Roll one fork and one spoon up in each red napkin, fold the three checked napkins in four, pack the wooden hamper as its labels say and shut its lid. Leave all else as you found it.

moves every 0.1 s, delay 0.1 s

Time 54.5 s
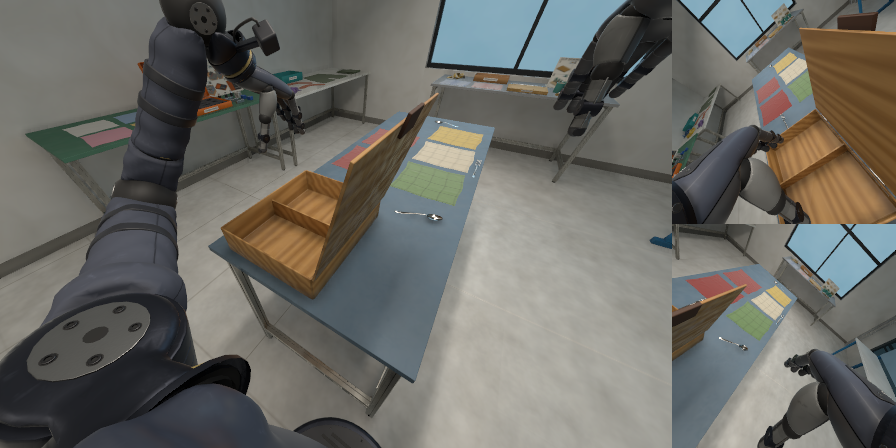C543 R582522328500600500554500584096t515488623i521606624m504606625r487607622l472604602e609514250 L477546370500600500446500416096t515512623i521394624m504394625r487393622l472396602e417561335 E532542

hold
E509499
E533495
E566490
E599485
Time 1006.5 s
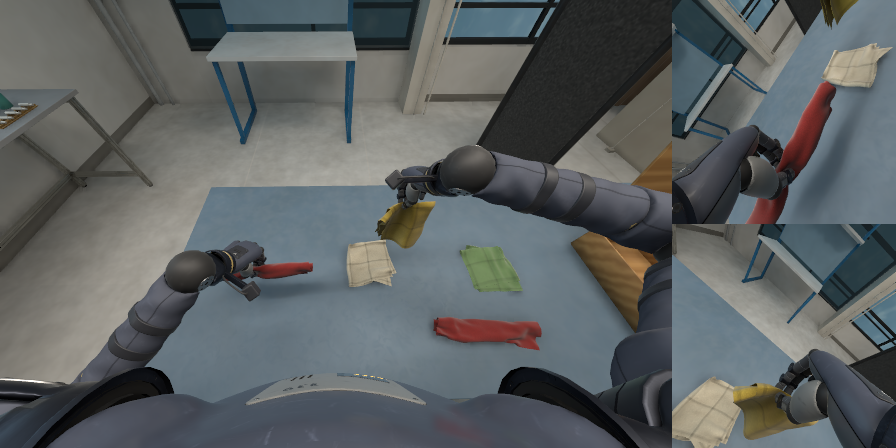C555 R547605342500600500490500599000t515543622i521558625m504557625r487552622l472554610e625562286 L450639313489599500458495409000t517458623i521442626m504443625r487447622l473447609e398616232 E500554

L495486512500514499500
L495487511500514500500
L496488511500515500500
L496488511500515500500
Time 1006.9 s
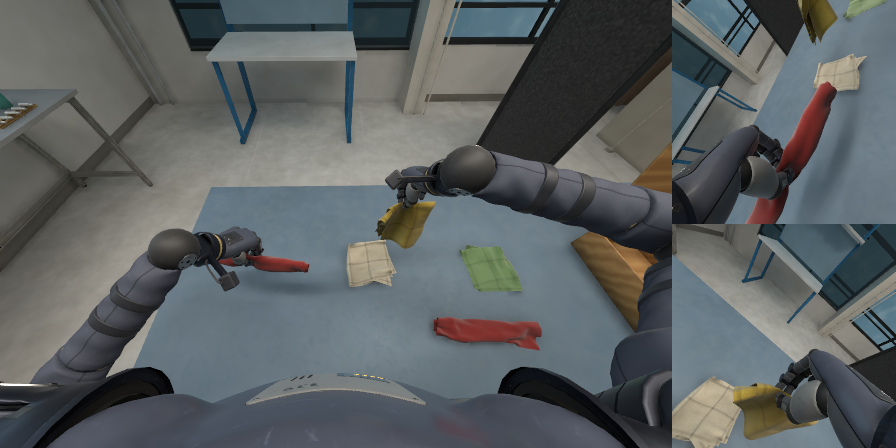C555 R547605342500600500490500599000t515543622i521558625m504557625r487552622l472554610e625562286 L448633319489599502440495420000t517458623i521442626m504443625r487447622l473447609e391610240 E500554

L496489511500515500500
L496490511500515500500
L496490510500515500500
L496490509500515500500
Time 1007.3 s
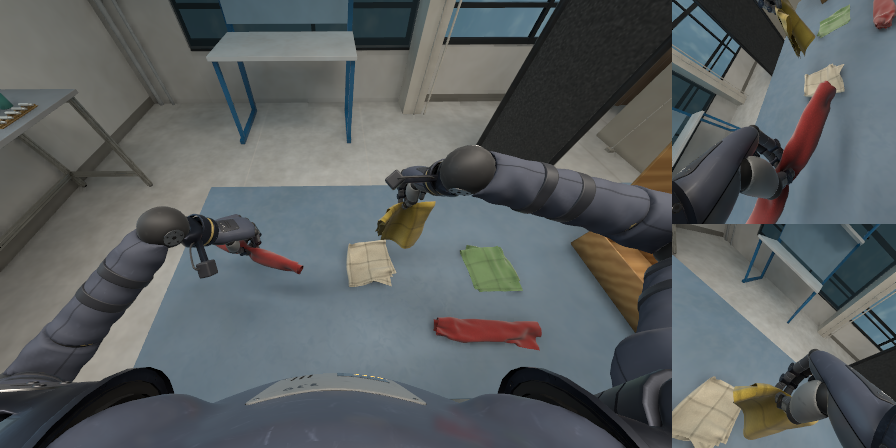C555 R547605342500600500490500599000t515543622i521558625m504557625r487552622l472554610e625562286 L447629323490599504423495436000t517458623i521442626m504443625r487447622l473447609e387605247 E500554

L497491509500515499500
L497492509500515499500
L497492508500515500500
L497492508500515500500
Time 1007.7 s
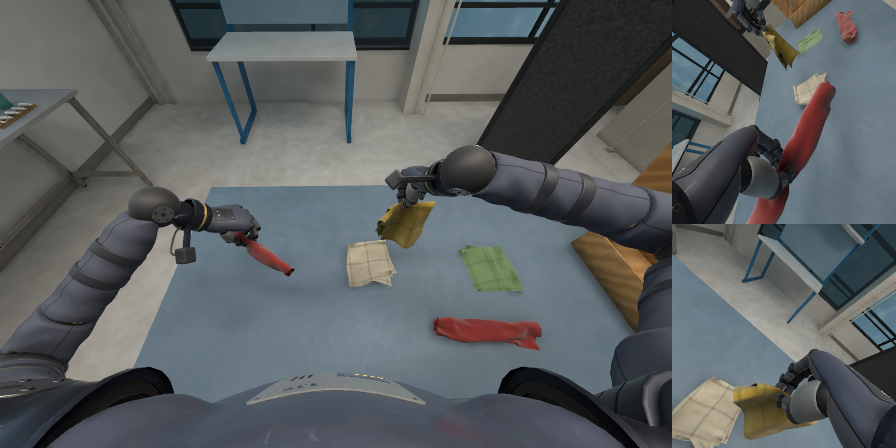C555 R547605342500600500490500599000t515543622i521558625m504557625r487552622l472554610e625562286 L445625328492599506411496455000t517458623i521442626m504443625r487447622l473447609e385601254 E500554

L497492508500514500500
L497493507500514500500
L498493507500514500500
L498493507500514500500
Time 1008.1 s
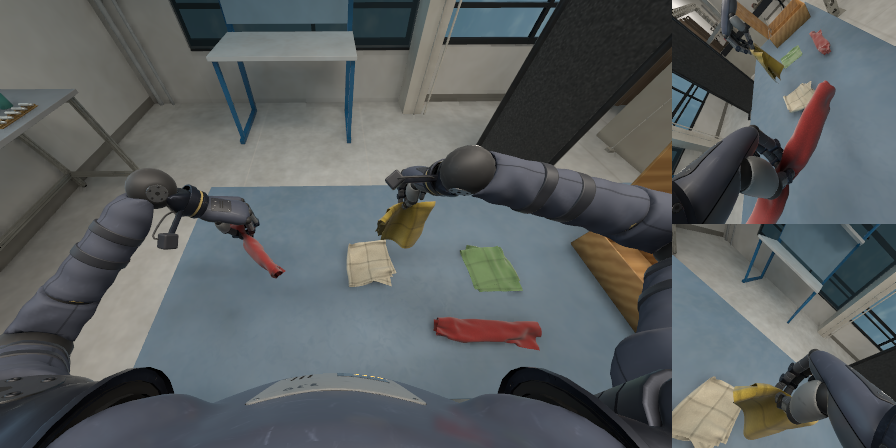C555 R547605342500600500490500599000t515543622i521558625m504557625r487552622l472554610e625562286 L444622331493599508403495475000t517458623i521442626m504444625r487447622l473447609e385599260 E500554

L498494506500513500500
L497495505500512500500
L497495505500512500500
L498496505500512500500
